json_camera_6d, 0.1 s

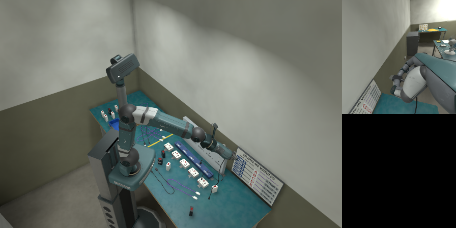R 323 211 1266, 60 26 76, 53 58 -62, 4, tips 19 33 107, 18 59 109, 6 45 63. Base. Camera 1617, 1 -76 -65
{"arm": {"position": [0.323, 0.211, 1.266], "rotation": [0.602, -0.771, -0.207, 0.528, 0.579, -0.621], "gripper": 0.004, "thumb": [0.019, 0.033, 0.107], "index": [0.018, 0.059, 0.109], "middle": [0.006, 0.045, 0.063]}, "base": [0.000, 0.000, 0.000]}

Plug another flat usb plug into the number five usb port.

{"arm": {"position": [0.329, 0.205, 1.272], "rotation": [0.582, -0.784, -0.215, 0.537, 0.569, -0.623], "gripper": 0.000, "thumb": [0.021, 0.056, 0.092], "index": [0.023, 0.036, 0.092], "middle": [0.006, 0.045, 0.062]}, "base": [0.000, 0.000, 0.000]}
